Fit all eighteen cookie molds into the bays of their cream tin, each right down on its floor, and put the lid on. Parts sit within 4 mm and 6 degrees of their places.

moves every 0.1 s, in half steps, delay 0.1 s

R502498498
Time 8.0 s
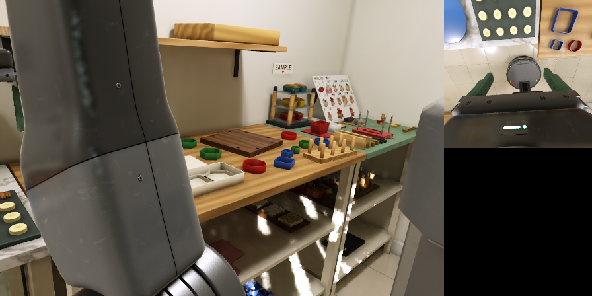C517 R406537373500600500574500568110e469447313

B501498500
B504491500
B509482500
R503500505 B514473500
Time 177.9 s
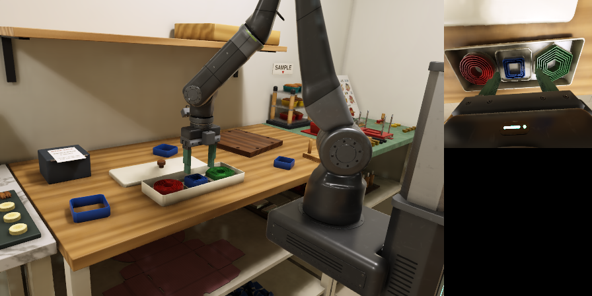C517 R490586476500600500574500567077e536452449

R571480553500490500500
R578486559500488500500
R582492560500488500500
R582496560500488498500
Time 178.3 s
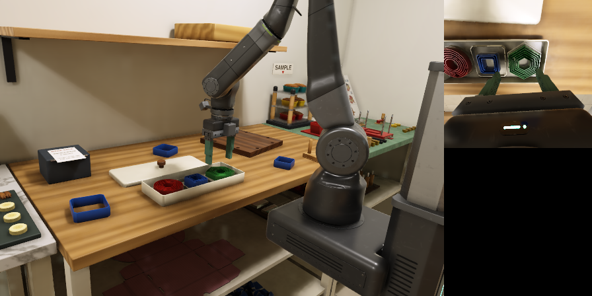C517 R505582487499600500569501573077e546449452

R581496562500488498500
R581498562502488500500
R581498562502490500500
R581498562502490498500
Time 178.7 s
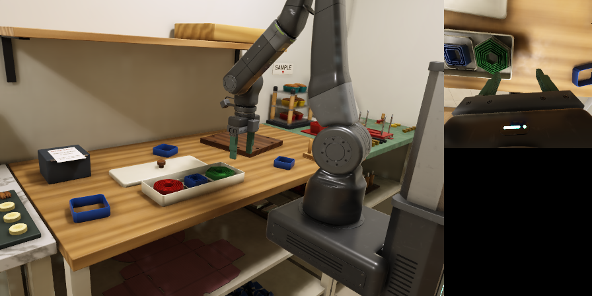C517 R523582500499600500562501578077e554447457

R581500564500488498500
R581502562500488498500
R579502561502488498500
R579502561502488498500
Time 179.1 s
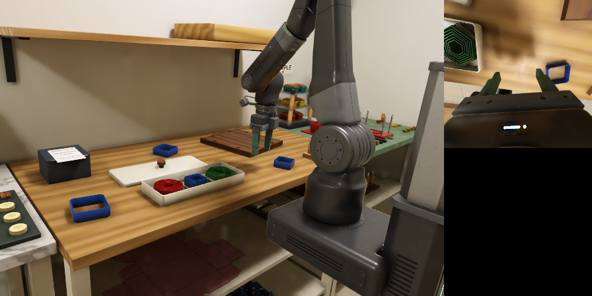C517 R540582513499600499555501583077e559448462

R579506561500488498500
R574514558500488498500
R565518550502490498500
R551518539502494498500
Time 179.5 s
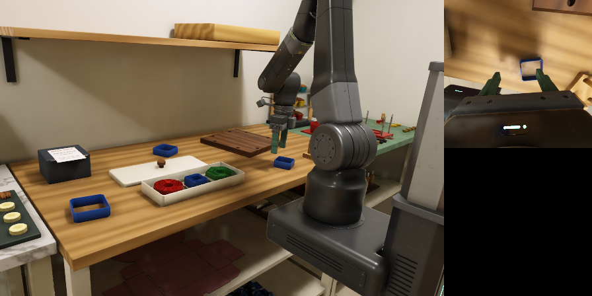C517 R557584526500600499548501588077e563449471

R535518528500496500500
R518522514500496500500
R505524503
R500516498
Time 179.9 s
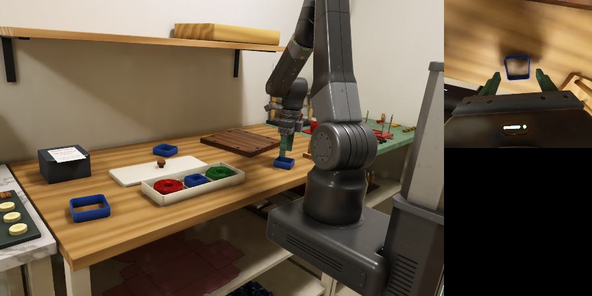C517 R563588531499600499545501589077e564452479

hold
hold
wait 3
R498498498
hold
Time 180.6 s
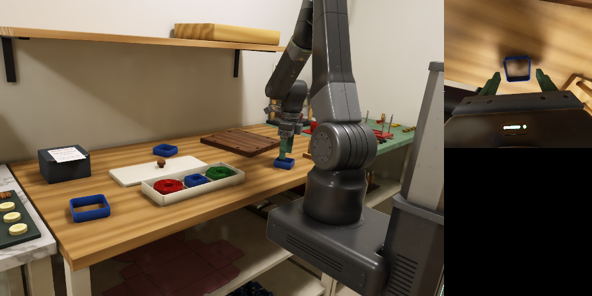C517 R563590531500600500545500589077e563453481

R498500498
hold
hold
R498516498
R498532498
